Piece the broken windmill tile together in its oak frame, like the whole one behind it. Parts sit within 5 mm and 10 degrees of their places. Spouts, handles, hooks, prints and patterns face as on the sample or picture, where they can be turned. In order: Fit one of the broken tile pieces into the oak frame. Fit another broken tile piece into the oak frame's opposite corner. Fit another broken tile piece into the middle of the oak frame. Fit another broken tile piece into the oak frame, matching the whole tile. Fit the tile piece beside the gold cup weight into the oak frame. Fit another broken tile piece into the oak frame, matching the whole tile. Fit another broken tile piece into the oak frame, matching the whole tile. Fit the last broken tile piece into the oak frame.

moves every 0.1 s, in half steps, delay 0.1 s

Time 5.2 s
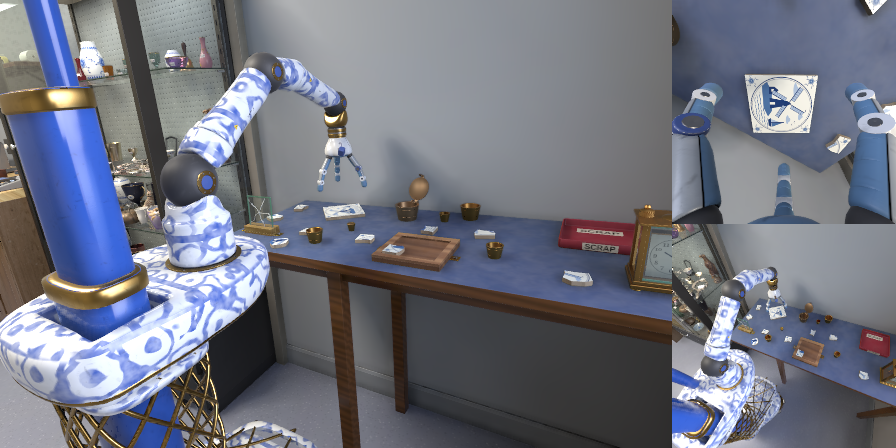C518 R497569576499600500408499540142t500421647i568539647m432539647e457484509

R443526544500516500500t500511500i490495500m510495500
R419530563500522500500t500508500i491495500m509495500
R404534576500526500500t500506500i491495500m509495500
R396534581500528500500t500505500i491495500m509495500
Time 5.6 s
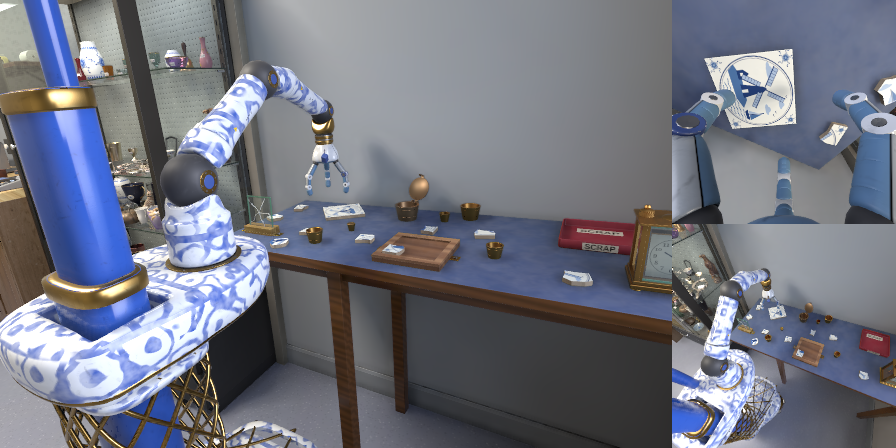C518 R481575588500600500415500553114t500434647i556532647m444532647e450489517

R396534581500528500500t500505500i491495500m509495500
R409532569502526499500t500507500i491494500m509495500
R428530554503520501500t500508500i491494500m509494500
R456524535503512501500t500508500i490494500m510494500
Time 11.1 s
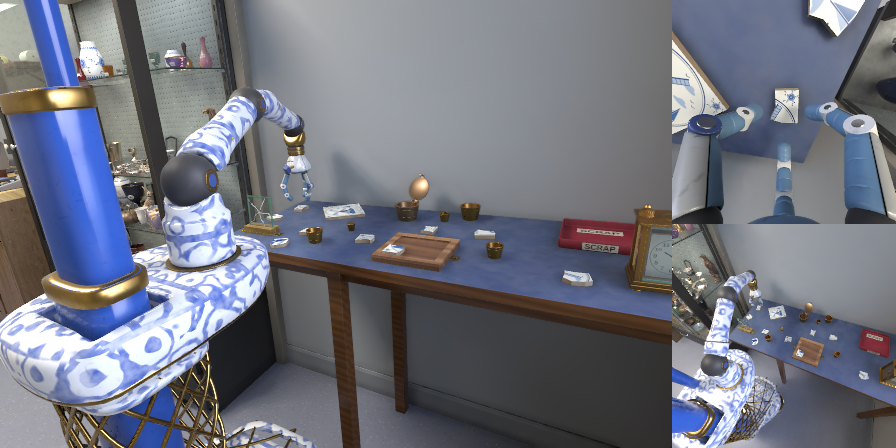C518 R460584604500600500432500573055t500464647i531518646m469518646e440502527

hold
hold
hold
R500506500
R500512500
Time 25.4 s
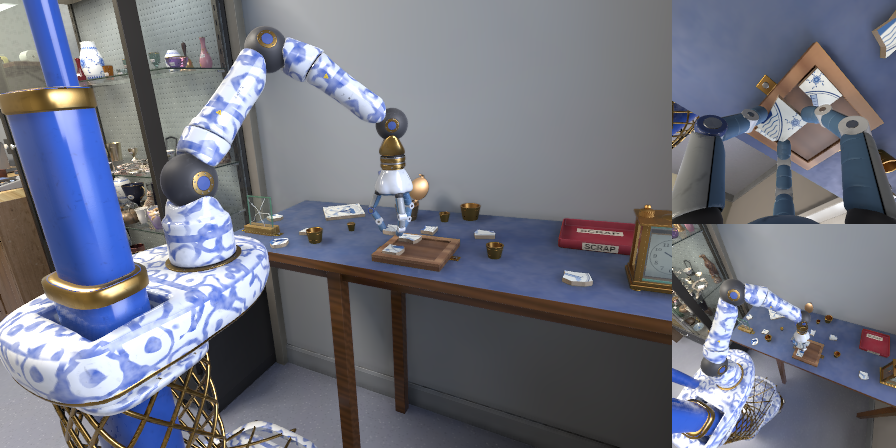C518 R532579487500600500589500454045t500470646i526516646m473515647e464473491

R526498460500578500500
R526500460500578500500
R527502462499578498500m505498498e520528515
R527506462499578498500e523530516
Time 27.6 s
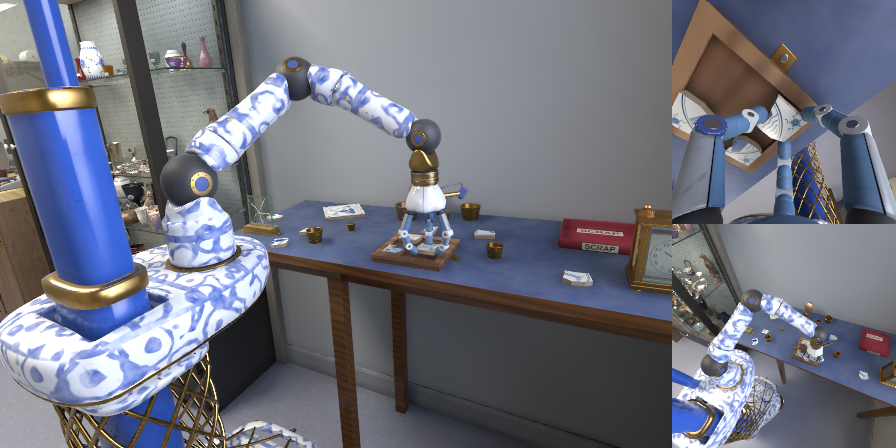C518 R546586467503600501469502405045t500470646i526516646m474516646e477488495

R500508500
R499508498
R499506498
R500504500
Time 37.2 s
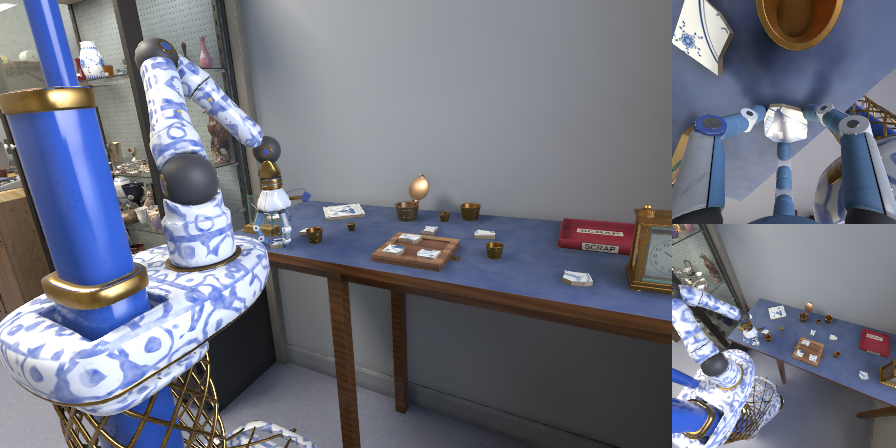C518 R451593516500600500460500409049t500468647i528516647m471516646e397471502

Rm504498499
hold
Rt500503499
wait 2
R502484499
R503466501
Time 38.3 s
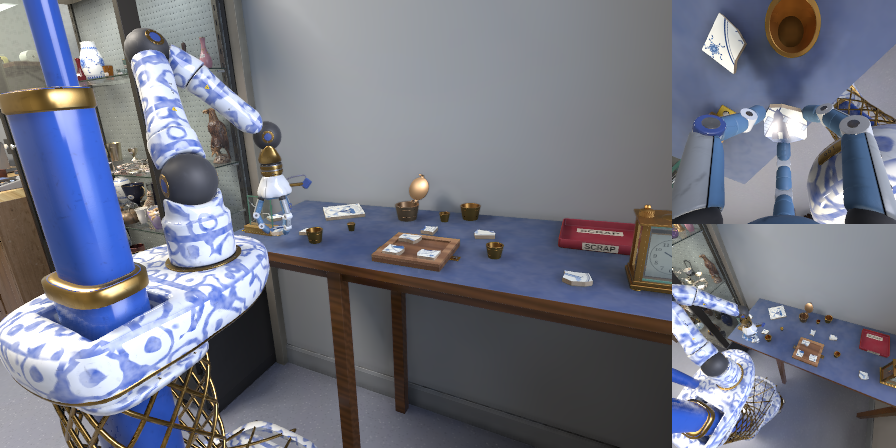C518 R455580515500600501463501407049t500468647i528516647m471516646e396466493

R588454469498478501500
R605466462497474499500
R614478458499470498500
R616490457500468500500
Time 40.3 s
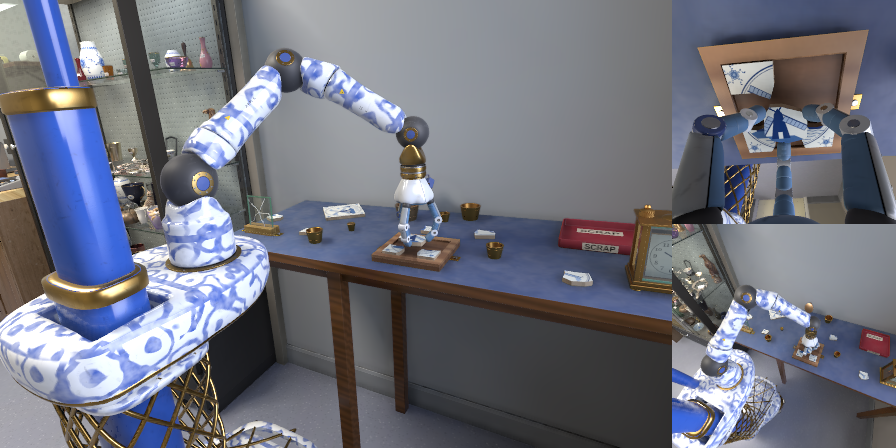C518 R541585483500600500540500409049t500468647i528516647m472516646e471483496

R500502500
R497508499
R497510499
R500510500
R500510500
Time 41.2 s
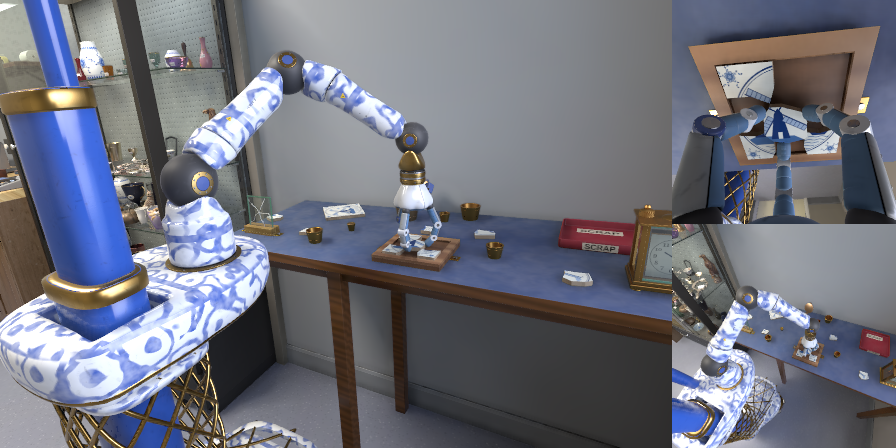C518 R541589483500600500540500408049t500468647i528516647m472516646e473485497

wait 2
Rt500502499i498499499m502499499
Rt500499500i499500500m501500500
Ri501500500m499500500
Rt500498500i502501500m498501500
Rt500498500i502501500m498501500
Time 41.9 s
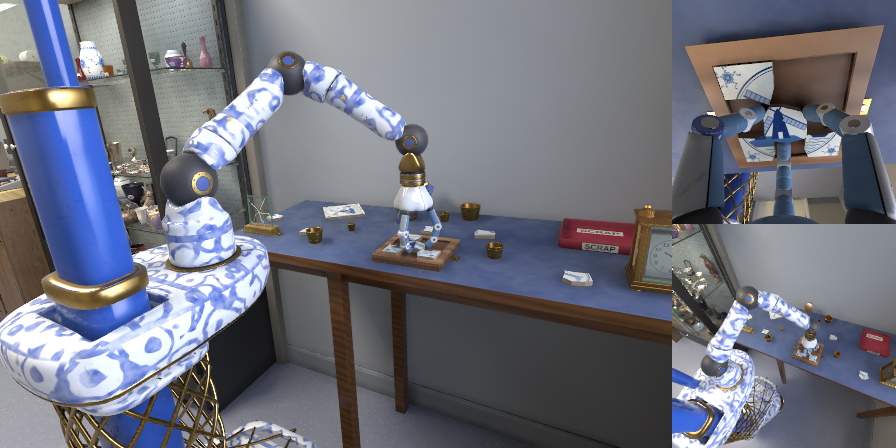C518 R541589483500600500540500408051t500467647i529516647m471516647e473485497

Rt500497500i503502500m497502500
Rt500493500i506504500m494504500
Rm495503500
hold
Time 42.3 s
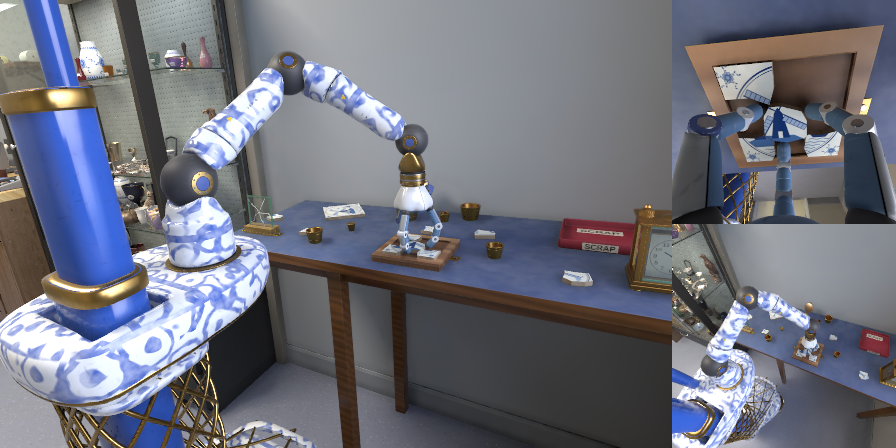C518 R541589483500600500540500408062t500461647i534519647m466519647e473485497

hold
R500496500
R500486500
R502478503498502501500
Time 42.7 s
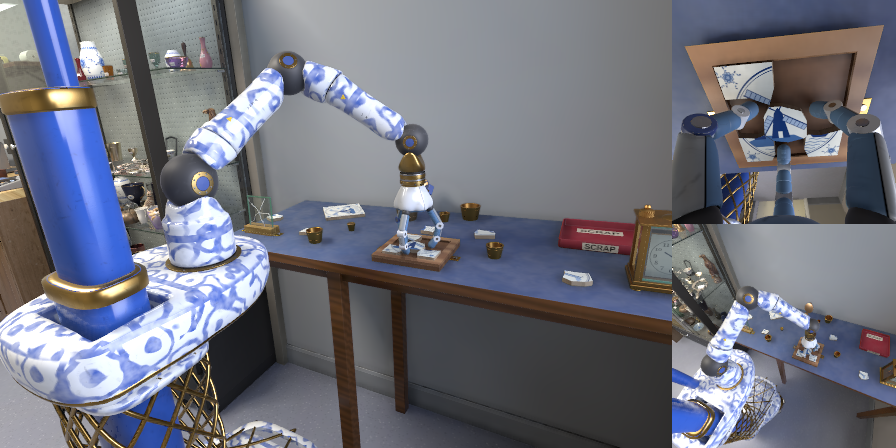C518 R541588483500600500540500408066t500459647i536520647m464520647e472485497

R503474508
R510474522500504500500
R519476542500508500500
R530482565500512500500
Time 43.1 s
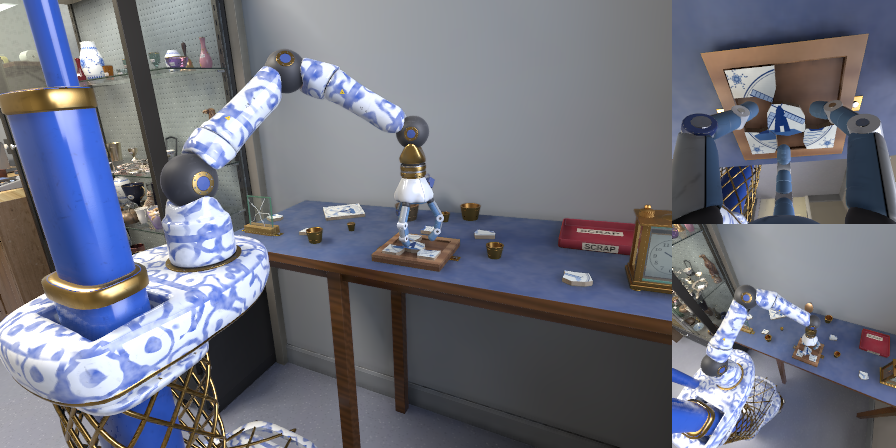C518 R543583486500600500538500408067t500459647i536521647m464520647e471485498

R539488585500516500500
R542492597502518499500
R543498599502520499500
R541504591502518499500
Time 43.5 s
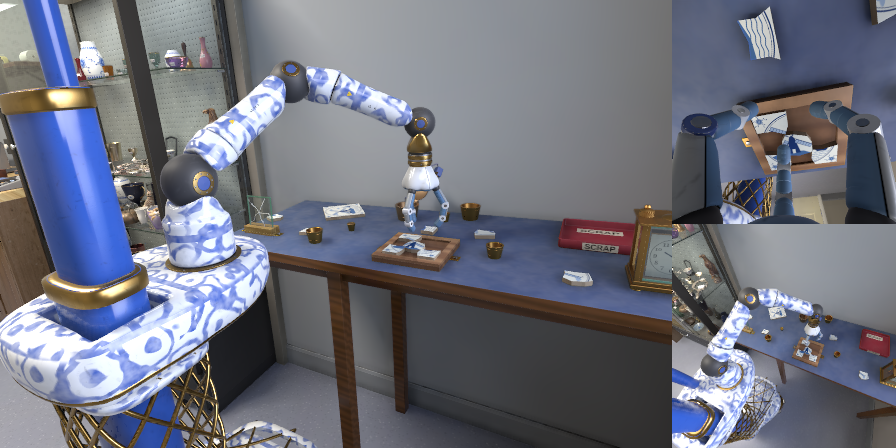C518 R550580504500600499527499404067t500459647i536521647m464520647e474494503

R535512576502514499500
R525516553503510501500
R514516531503506501500
R507512514
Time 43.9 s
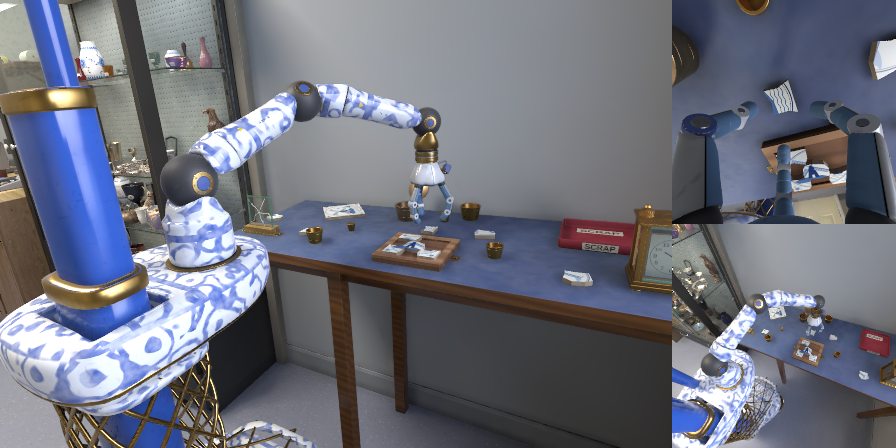C518 R557583518499600499517500402067t500459647i536521647m464520647e480504504

hold
R500502500
hold
hold
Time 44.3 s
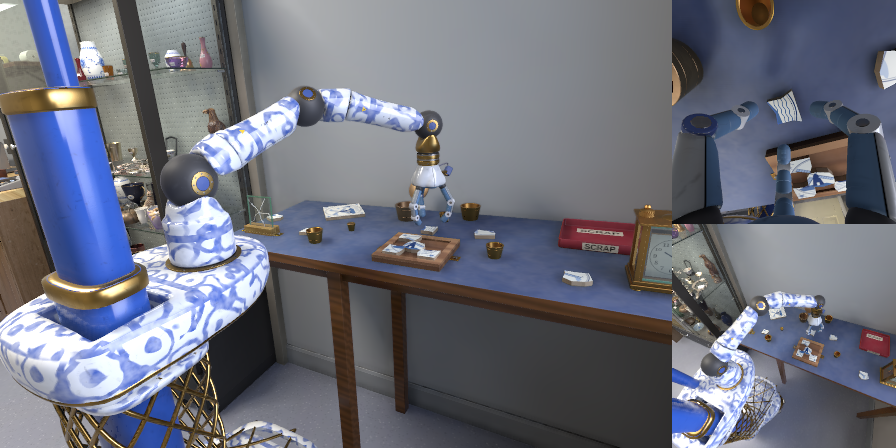C518 R557584519499600500517500401067t500459647i536521647m464520647e480504505

R502498499500498500500e498504504
R502498499500492500500
R499500503500476500500
R498500501500458500500
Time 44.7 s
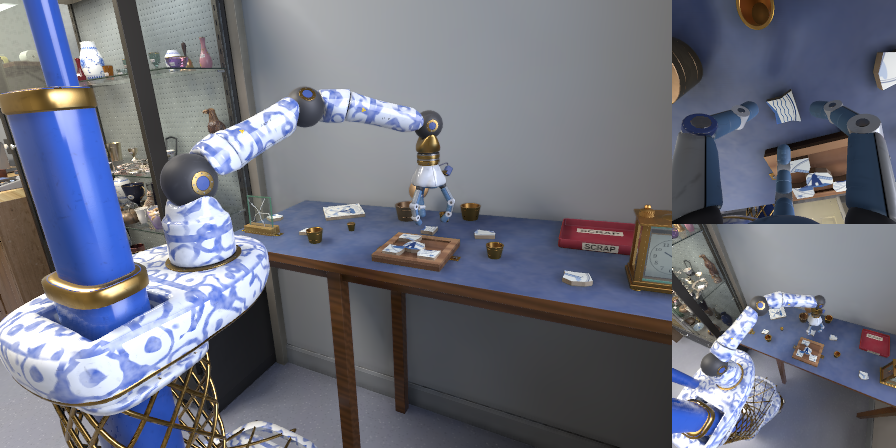C518 R557584519499600500522500402067t500459647i536521647m464520647e480505505

R500500500500440500500
R501498502500430500500
R499498503500424500500
R499500503500422500500
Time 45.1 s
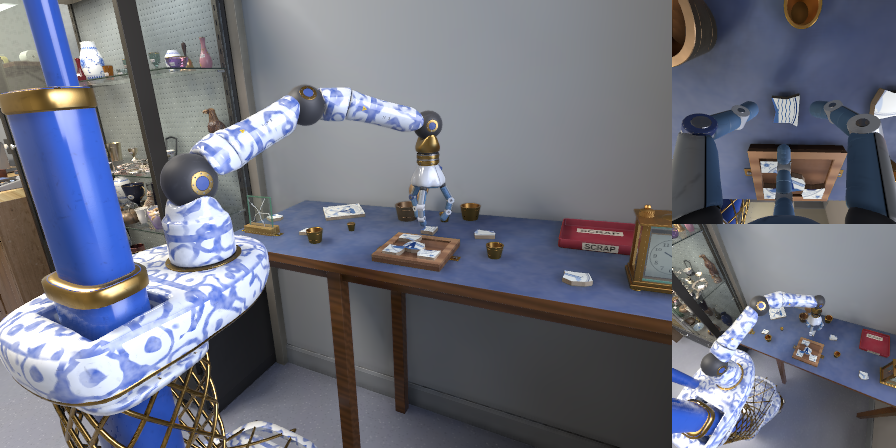C518 R557584519500600500561500421067t500459647i536521647m464520647e480503503

R500500500500422500500
R501498502502422499500
R501498502502420499500e503494493
R499500503500420500500
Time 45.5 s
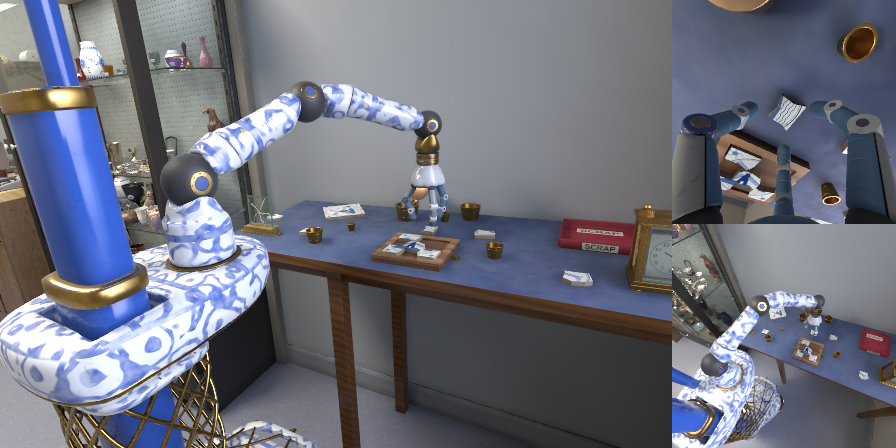C518 R557584520500600500594500467067t500459647i536521647m464520647e481501501

R499500503500422500500
R499498503500422500500
R500498500500422500500
R500502500500424500500
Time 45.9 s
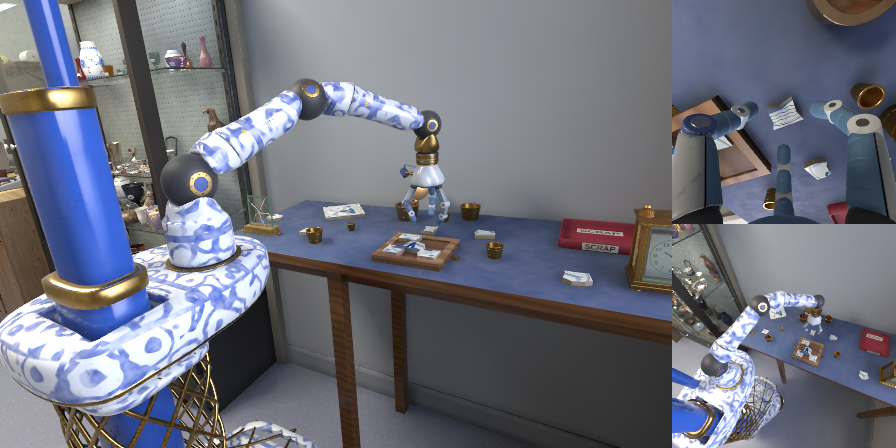C518 R558584520501600500597499524067t500459647i536521647m464520647e482500499

R500506500500436500500
R500510500500448500500
R499516503500466500500
R498522501500484500500
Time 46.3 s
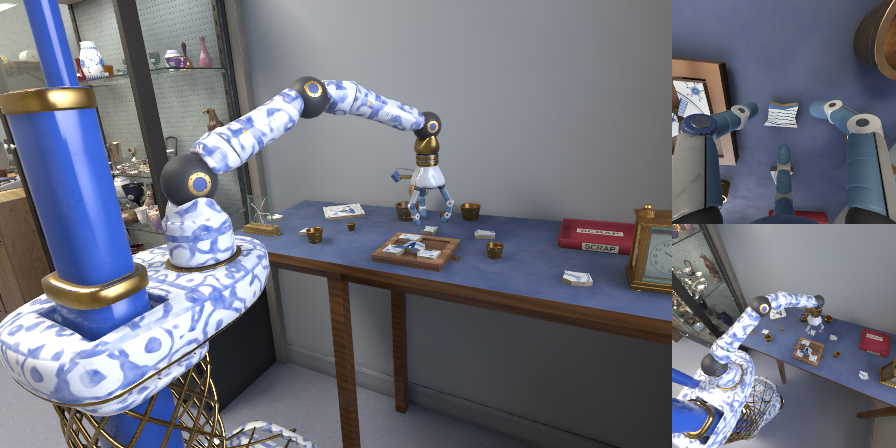C518 R558586520501600500578499563067t500459647i536521647m464520647e483500497

R500524500
R502524499500498500500
R500518500
R499512498
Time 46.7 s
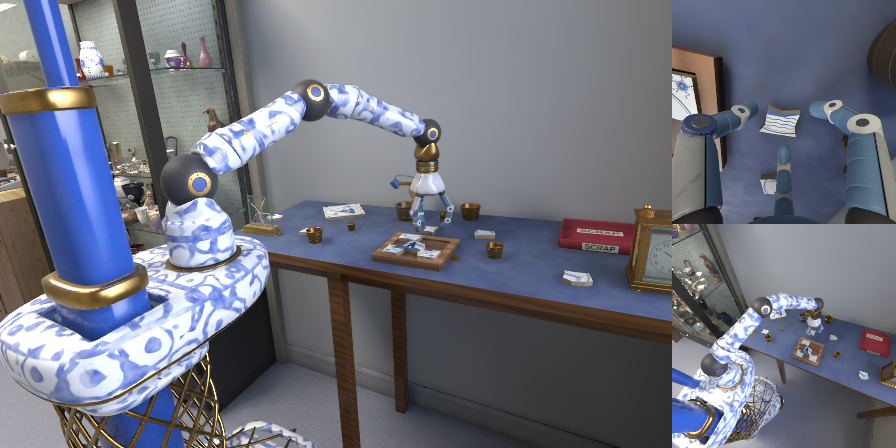C518 R558591520500600500575500567067t500459647i536521647m464520647e484502498

hold
R500502500
hold
hold
Rt500503500i497499500m502499500
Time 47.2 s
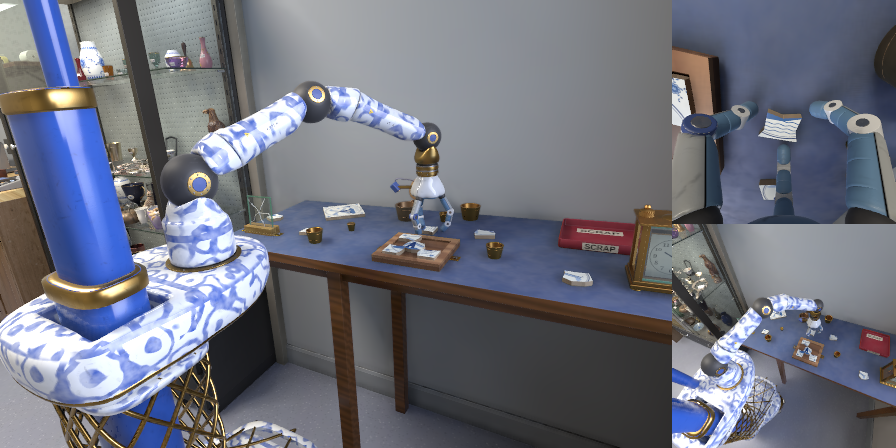C518 R557592520501600500575499566066t500459647i536521647m464520647e484502498

Rt500508500i492496500m507496500
Rt500512500i489494500m510494500
Rt500512500i490494500m511494500
Rt500503499i496497499m504498499
Rt500504499i495497498m505497498
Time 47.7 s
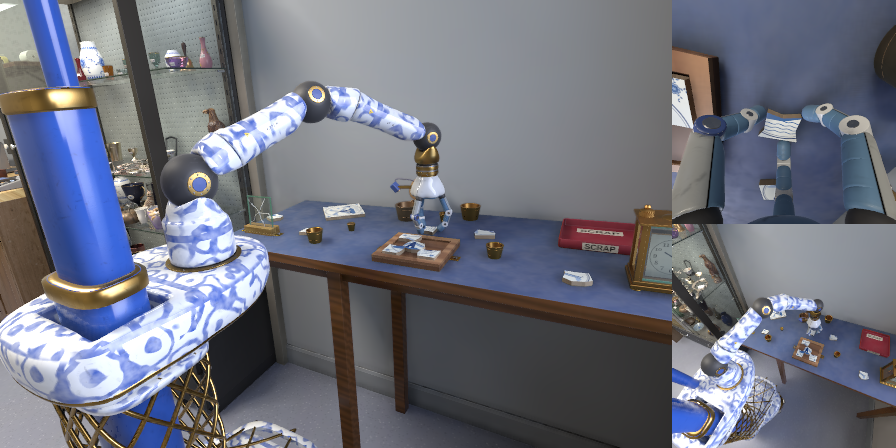C518 R557592520501600500575499566043t500471647i526515647m474515647e484502498

Rt500505499i494496498m506497498
hold
Rt500504499i494497499
Rt500502499i495498499m505498499
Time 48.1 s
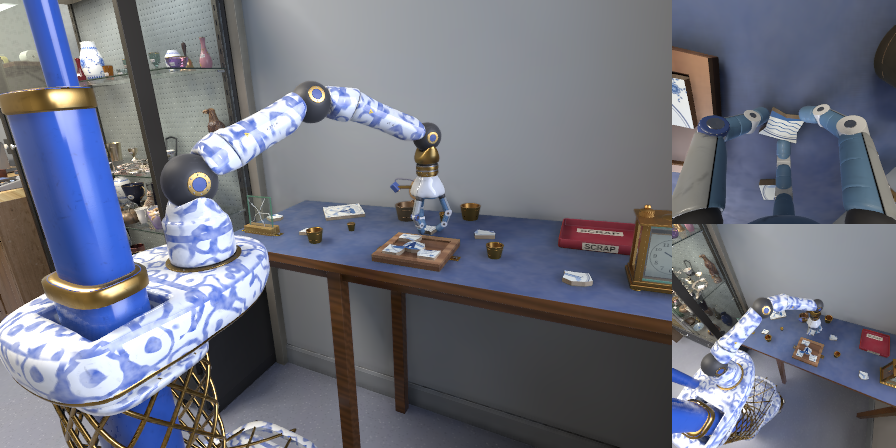C518 R557592520501600500575499566037t500475646i523512646m476513646e484502498

hold
Ri497499499m503499499
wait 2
R500492500
R500484500
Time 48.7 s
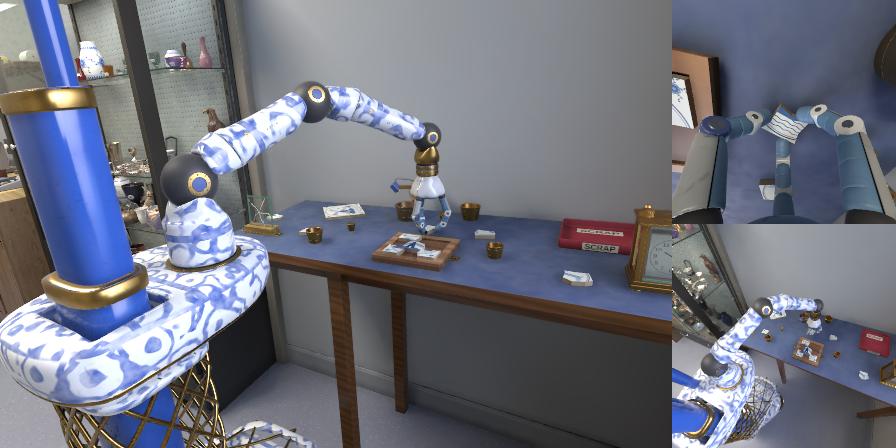C518 R557592520500600500575500566035t500476645i523512646m476512646e484502498

R498476497498504501500
R495474489498510501500
R489474474500524500500
R482474456500542500500i497500499m503499499
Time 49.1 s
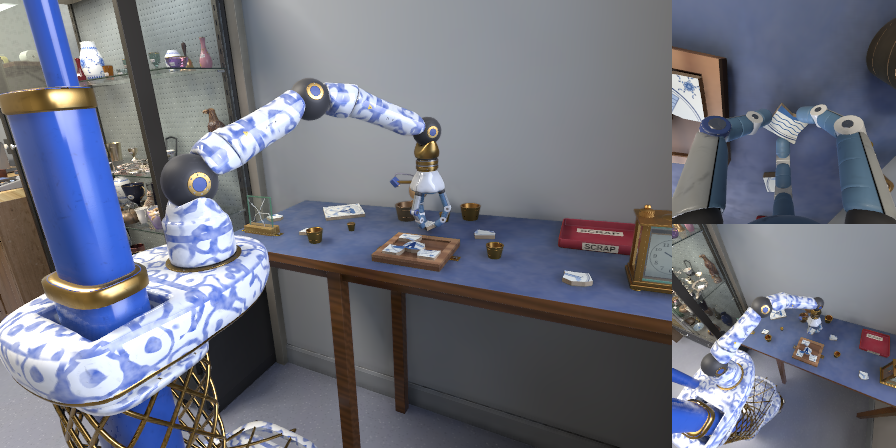C518 R557587519500600500578500562033t500476645i521511646m478512645e482498497

R480478453500546500500i498500500m502500500
R488490472500528500500t500500502i500501502m500501502
Rt500499501i500500501m500500501
R500500500t500498501i501501501m498501501
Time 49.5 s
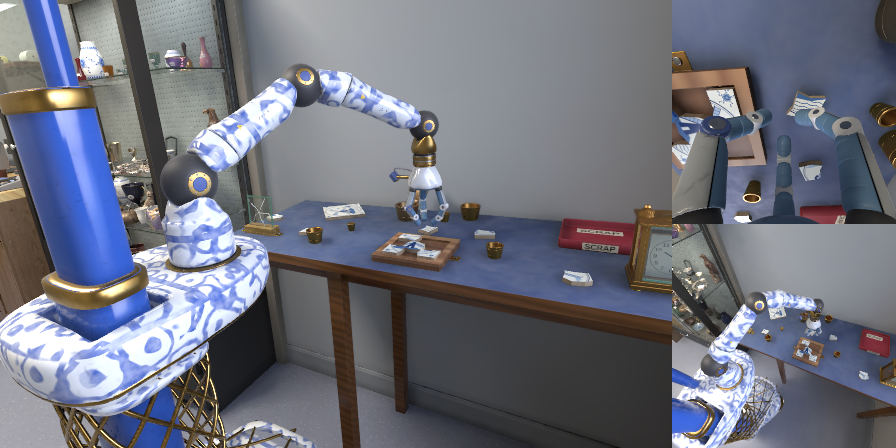C518 R554584511501600500591499541032t500476646i520512646m479512646e480492496

Rt500501500i501500500m500500501
R500498500500500500500t500496500i505503500m496502500
R500496500t500491500i509505500m492505500
R500488500t500485500i513507500m487507500
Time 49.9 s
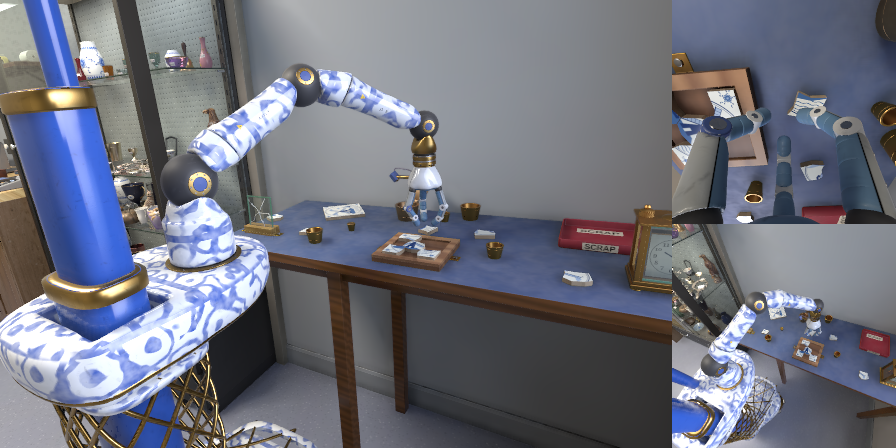C518 R554583512500600500591500541041t500471646i525514646m475514646e479492496

R500470500t500483500i515509500m485509500
R500454500t500484500i515509500m485509500
R500438500
R500432500
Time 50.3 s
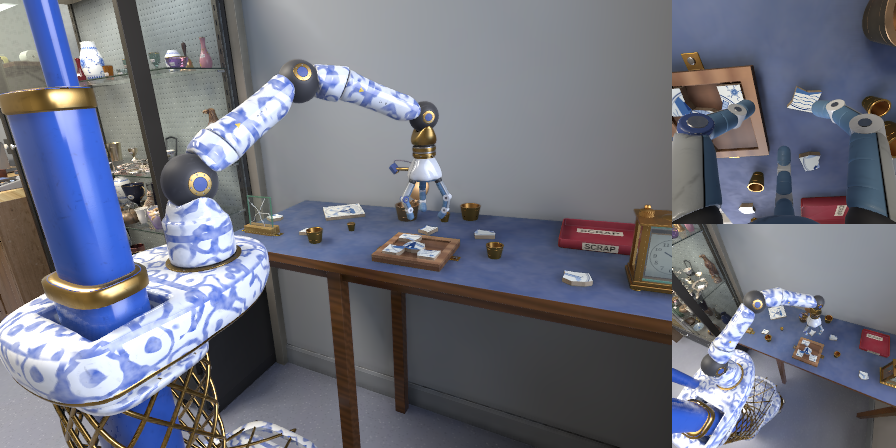C518 R554575512501600500591499541080t500451647i541524647m459524647e478489495

R502438499
R502452499
R500472500
R500486500
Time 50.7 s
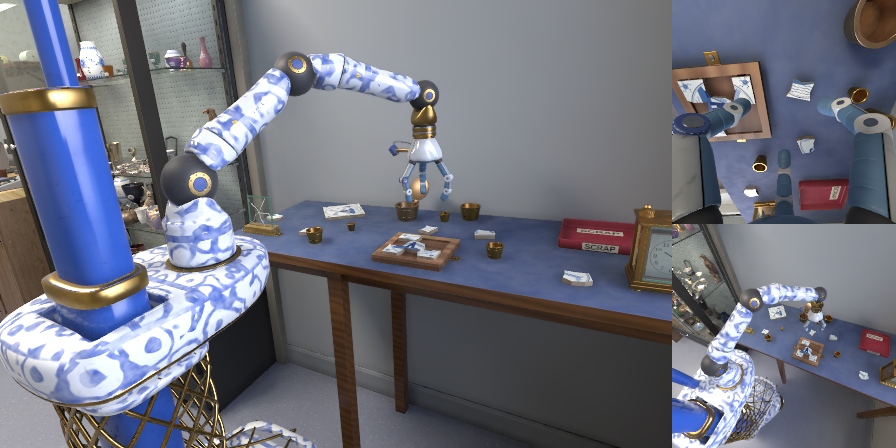C518 R554564511501600500591499541084t500450647i543525647m457525647e476486493

R500494500
R500498500
hold
hold
R500504500500496500500t500504500i497498500m503498500
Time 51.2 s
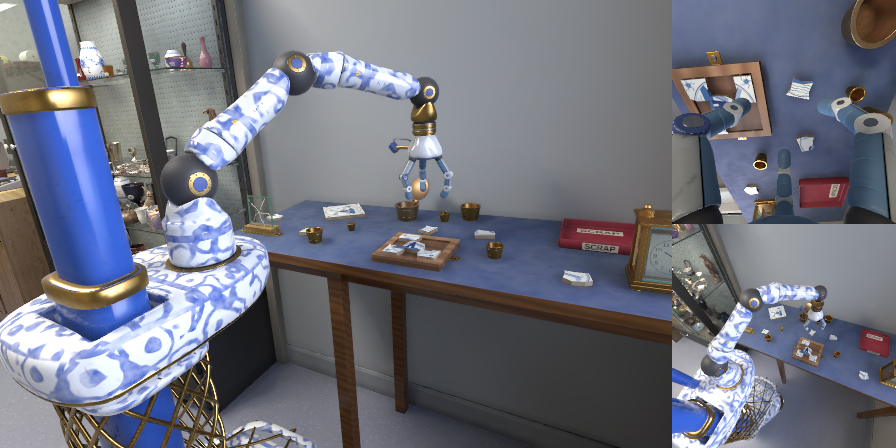C518 R554564512500600500591500541084t500450647i543525647m457525647e476486493

R501508502500490500500t500510500i492495500m508495500
R501512504500476500500t500502500i497498500m503498500
R502516506500460500500t500504499i494497499m506496499
R501518509500444500500t500504500i497498500m503498500
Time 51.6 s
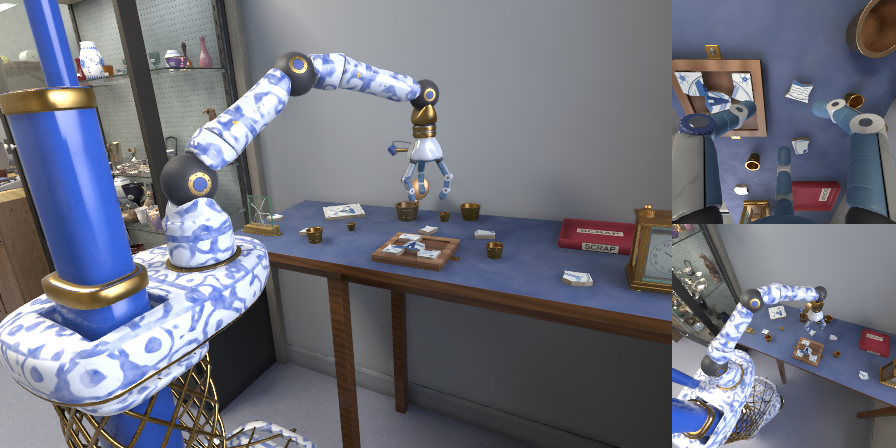C518 R554566512500600500583500556072t500456646i538522646m462522646e477486492

R502520511500432500500i496498500m504498500
R503522512500426500500t500502500i497498500m503498500
R503524512500424500500t500504499i494497499m506497499
R503524512500424500500t500501500i499499500m501499500
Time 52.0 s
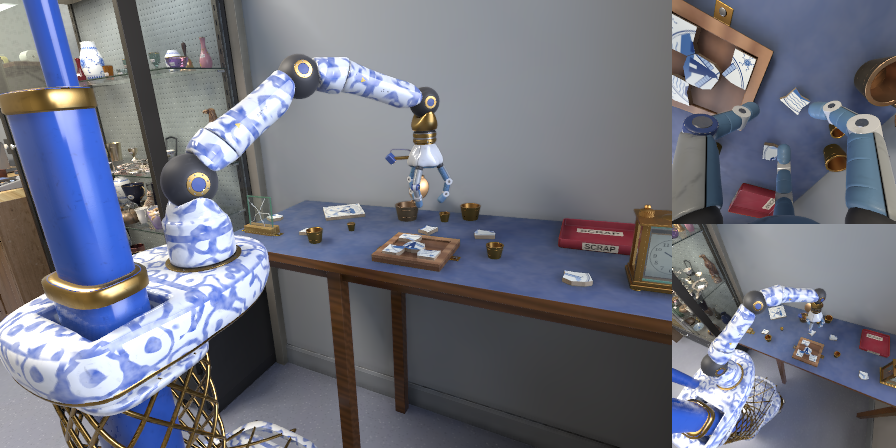C518 R555571515500600500544500590061t500461646i533519646m467519646e480488491

R503524512500424500500m499501501
R503524512500424500500i502501501m498501501e512514499
R503524512500424500500e512514499
R503524512502424499500e512512497
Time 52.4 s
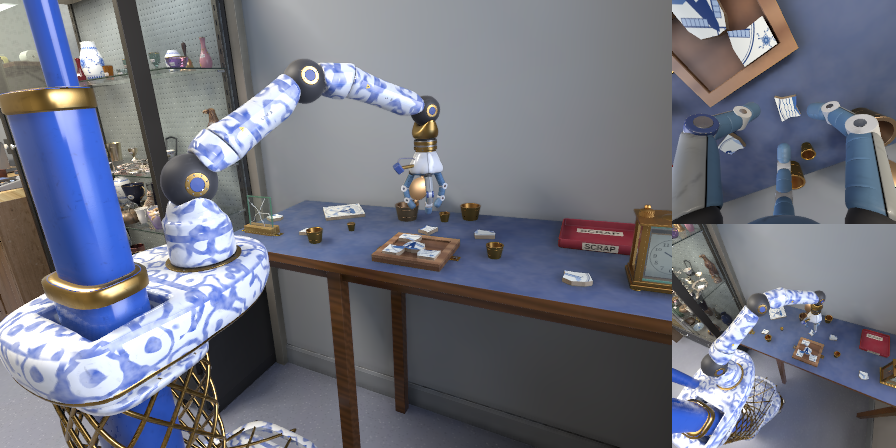C518 R556576517500600500490500599062t500461646i534519647m466519647e483491490

R503524512503424501500
R502522511500426500500
R503520512500428500500
R502518511500438500500
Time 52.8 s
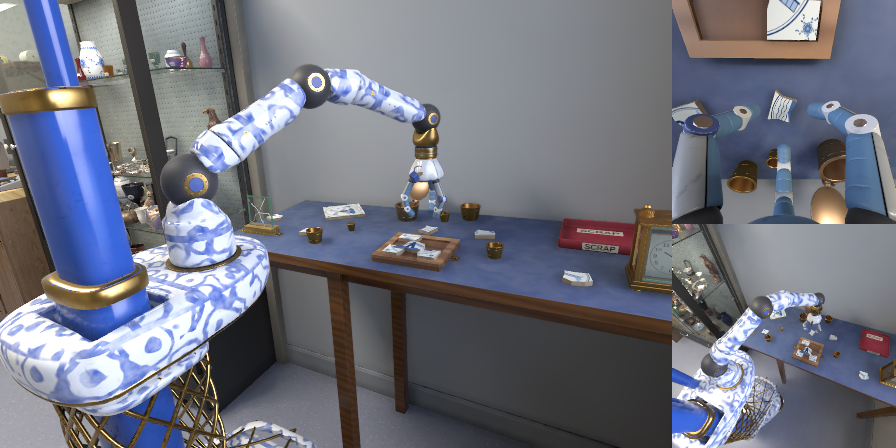C518 R556581520500600500440500580062t500461646i534519647m466519647e486494489

R502518506500450500500
R501514504502468499500
R501510502502484499500
R501504502500494500500
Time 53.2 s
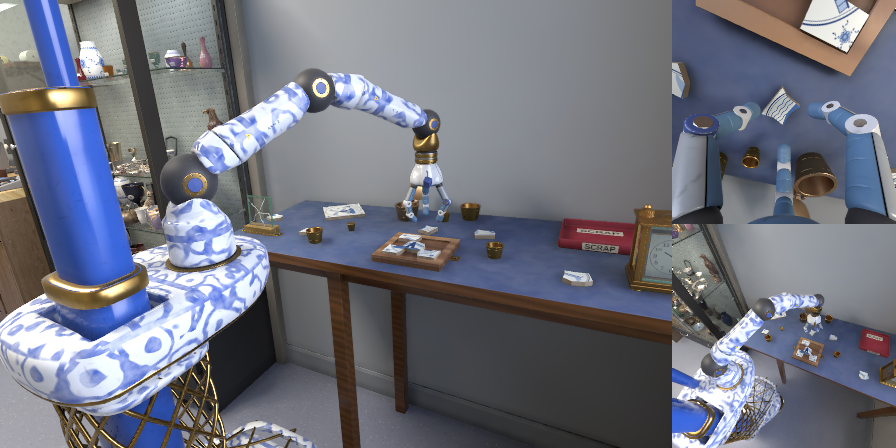C518 R557584521500600500421500562062t500461646i534519647m466519647e487496488

hold
R500500500
hold
hold
R499506498
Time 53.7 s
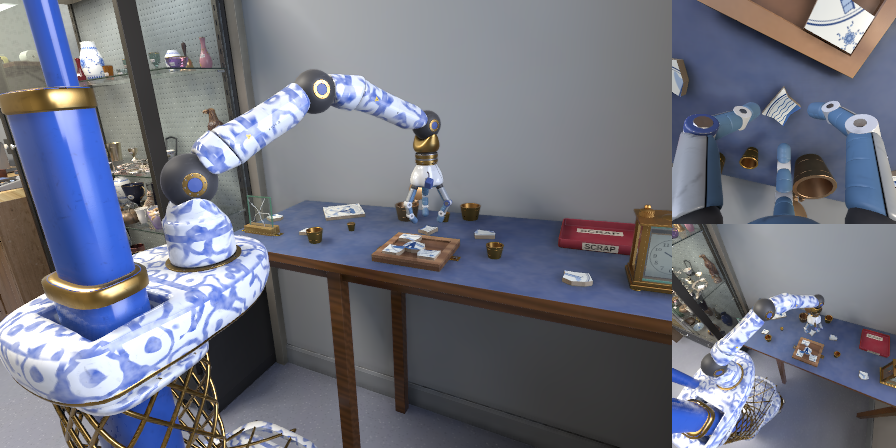C518 R557584521500600500421500561062t500461646i534519647m466519647e487496488

R499512498
R500518500
R500522500
R500524500
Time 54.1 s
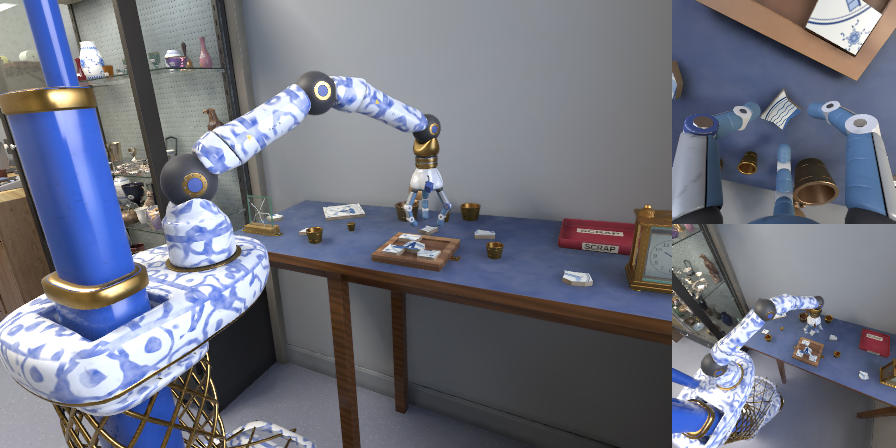C518 R557588521500600500421500561062t500461646i534519647m466519647e488498489

R500522500
R499518498
R499512498
R500506500
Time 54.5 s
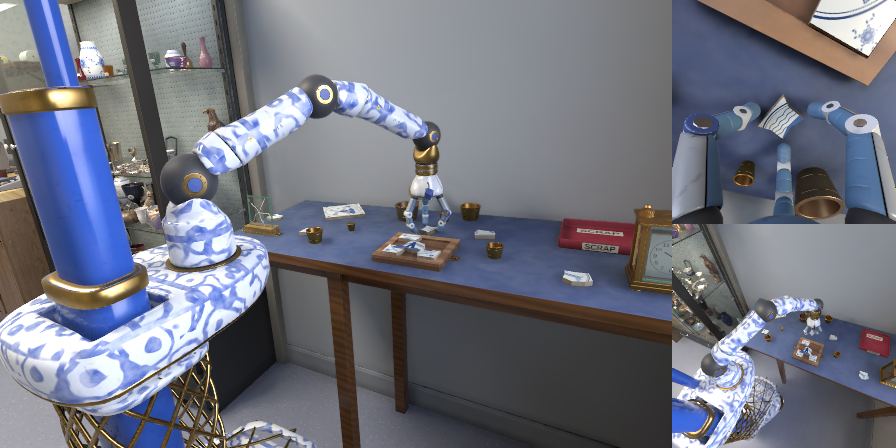C518 R557592520500600500421500561062t500461646i534519647m466519647e489499489

hold
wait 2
Rt500505500i495497500m505497500
Rt500511500i490494500m510494500
Rt500511500i490494500m510494500
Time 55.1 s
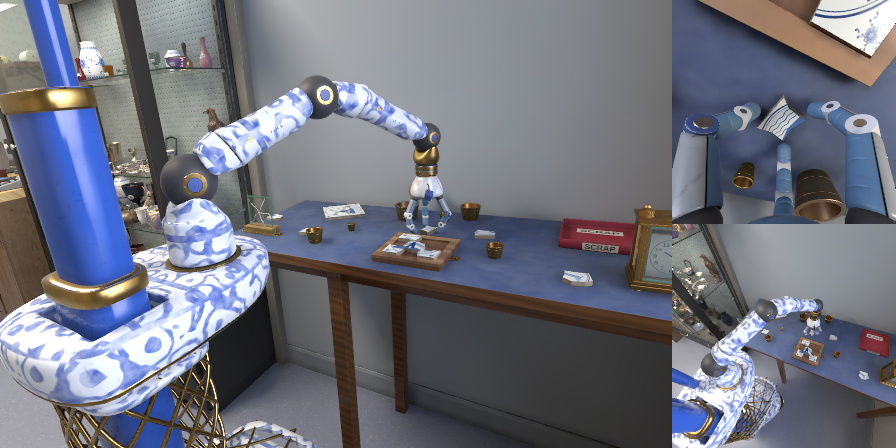C518 R557592521500600500421500561056t500464646i531518647m469518647e489500489

Rt500503499i495497498m505497498
Rt500503499i495497498m505497498
hold
Ri496499499
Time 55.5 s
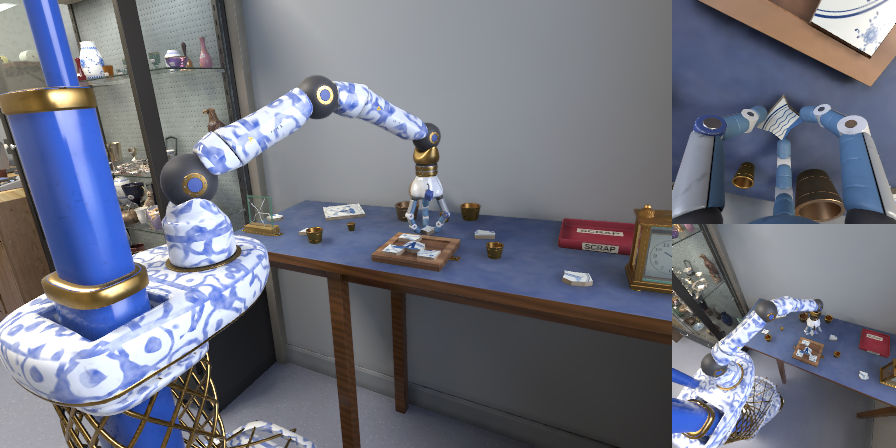C518 R557592521500600500421500561043t500470646i525514646m474515646e489500489

hold
hold
R500492500i497498499
R499482498502502499500
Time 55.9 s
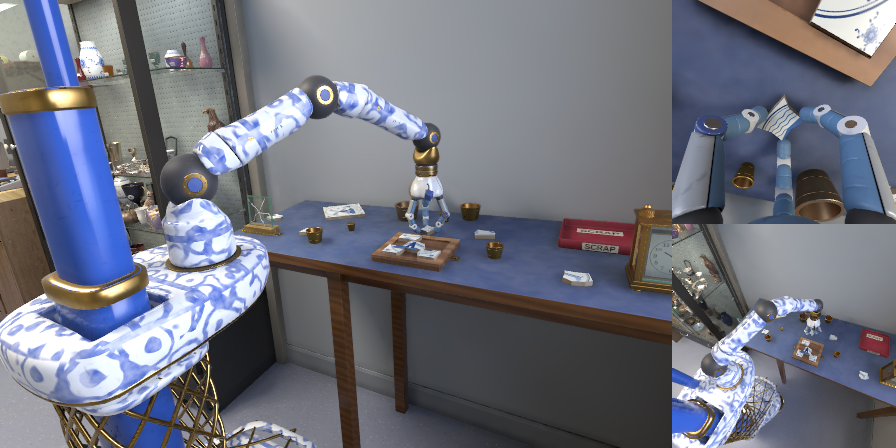C518 R557592521500600500421500561043t500470646i525514646m474515646e489499489

R498476494502504499500
R494472487500510500500
R489470469498524501500
R478470447498540501500
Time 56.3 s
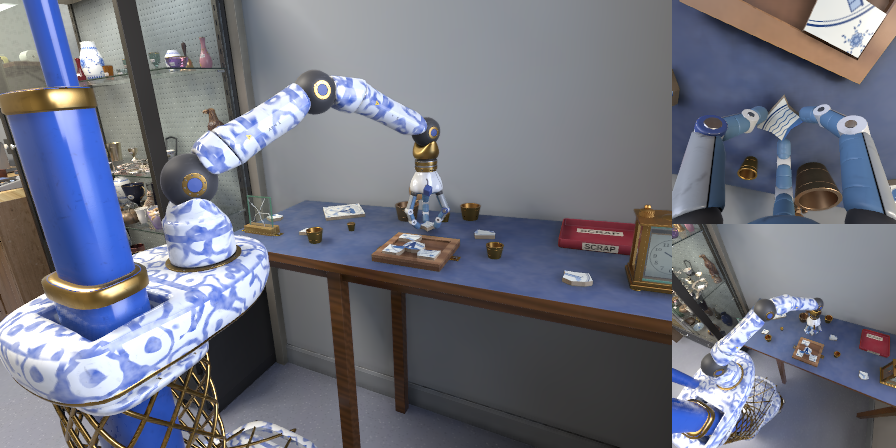C518 R556587519500600500425500566043t500470646i525514646m474515646e486494487

R468472425500558500500
R461476408500570500500e458434478
R458480400498576501500
R458486400498578501500
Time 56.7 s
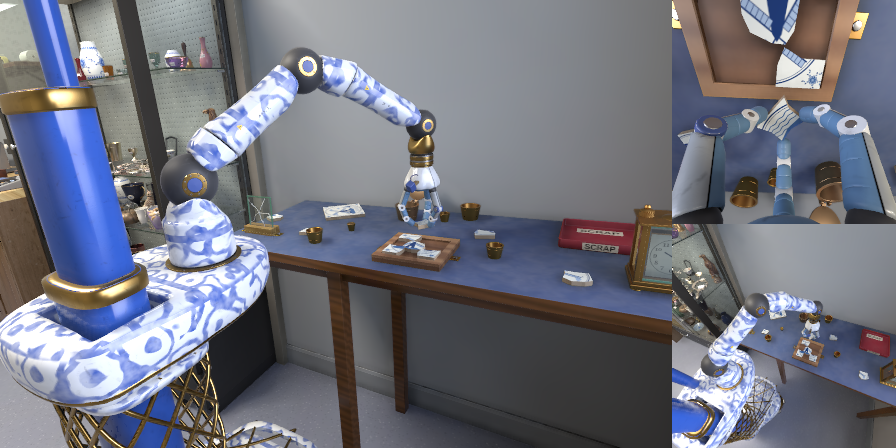C518 R549582502501600501460500591043t500470646i525514646m474515646e478480482

R460494399498578501500
R461500401498576501500
R466508414498566501500
R471516433498552501500
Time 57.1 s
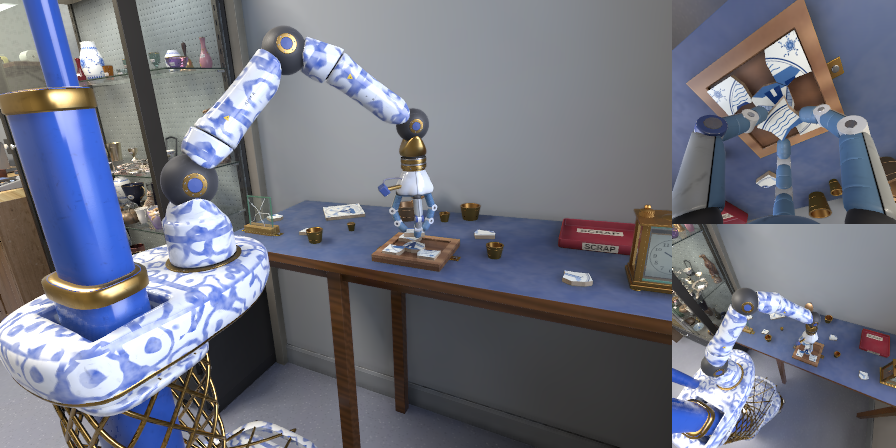C518 R541581482501600500514500599043t500470646i525514646m474515646e473473477

R482520456498532501500
R493516478498516501500
R497510492
hold
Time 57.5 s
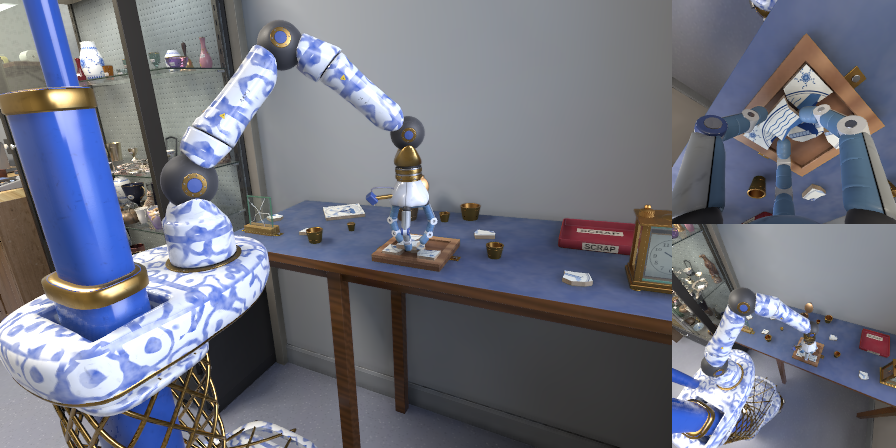C518 R537585474500600500535500594043t500470646i525514646m474515646e473473476

R500500500500500500500
Rt500504499m504496499
hold
R500504500500502500500
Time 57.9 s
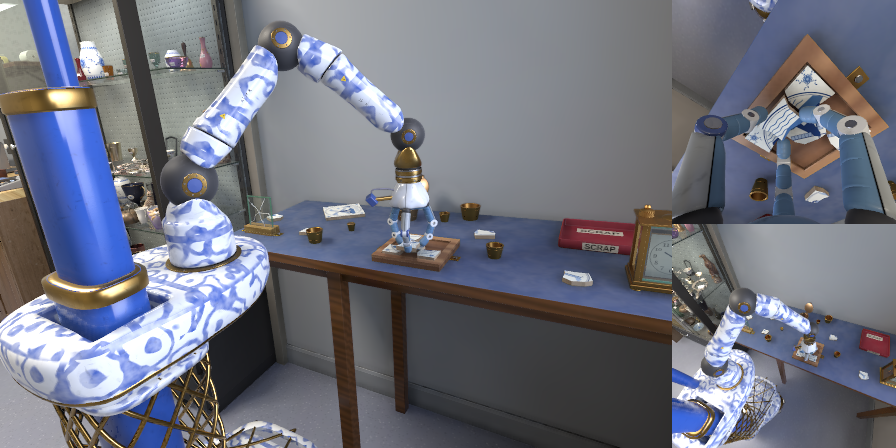C518 R537585474500600500535500594043t500470646i525514646m474514647e473473476

R502508499
R502510499500502500500
R500506500
hold
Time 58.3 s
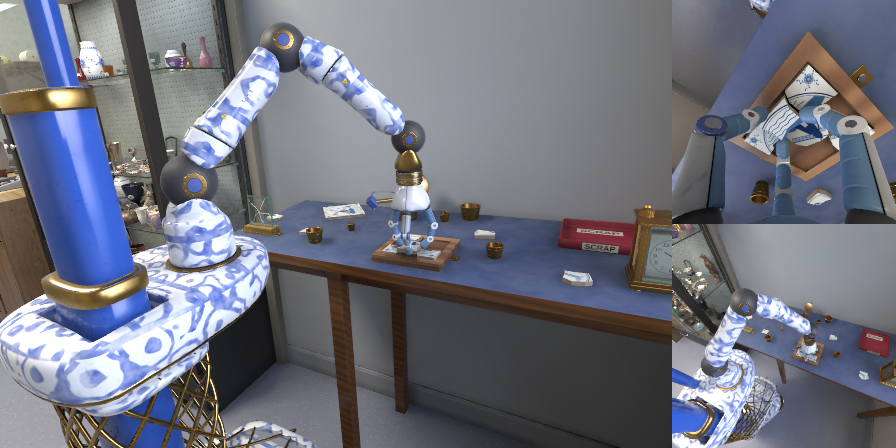C518 R538587473500600500536500593043t500470646i525514646m474514647e474474476

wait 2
Rt500502499i499499500m502499499
Rt500499500i499500500m501500500
R500500500i501500500m499500500
Rt500498500i502501500m498501500
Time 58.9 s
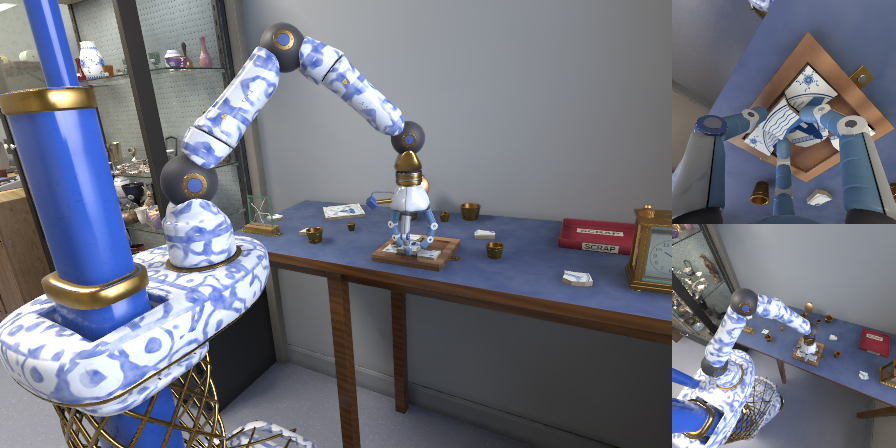C518 R537587473500600500536500593044t500469646i525514646m473515647e474474476

Rt500498500m498501500
Rt500496500i504502500m496502500
Rt500494500i506504500m495503500
Rm496503500
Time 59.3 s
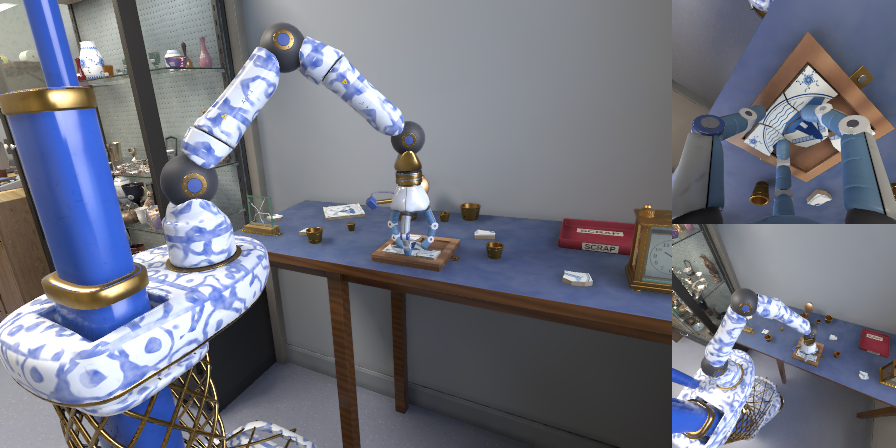C518 R537587473500600500536500593051t500466646i528516646m470516647e474474476

hold
hold
R500494500
R500486500
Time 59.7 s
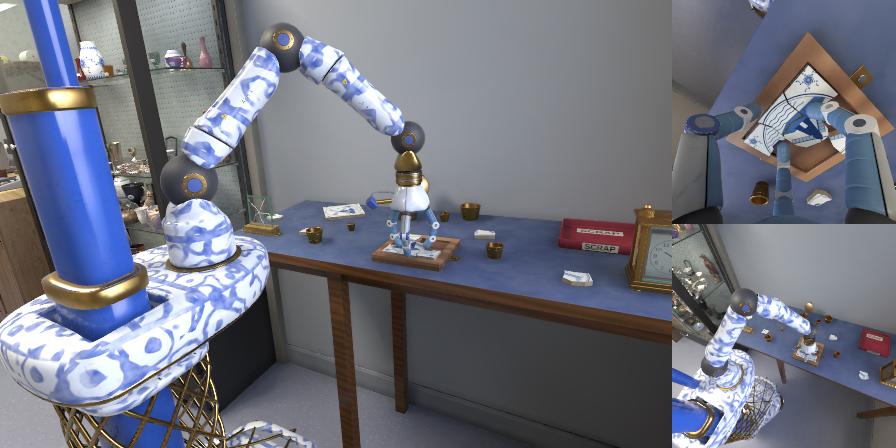C518 R537587473500600500536500593059t500462646i533519646m467519647e474473476

R504482499500498500500
R511482498500494500500
R528484495501484502500
R555486492501470502500
